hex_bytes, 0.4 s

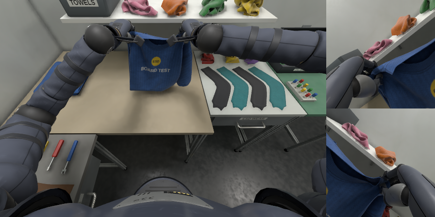R 85 272 546, -8 83 56, -12 -56 82, 0, tips 17 65 112, 24 75 129, 4 68 125, -13 72 122, -27 74 109. L -135 272 546, 7 82 56, -10 57 -82, 0, tips 20 -65 112, 24 -82 128, 3 -75 127, -13 -72 122, -28 -74 109. Base. Head 0 54. Camera 597, 0 81 58, 100 0 0

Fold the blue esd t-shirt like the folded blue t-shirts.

84060A8B77CA7D2838FFF8008008008008008008008008008008008008008008008219FC8AD81980D816FF8800800800800800800800800800800800800800800800800800800800800
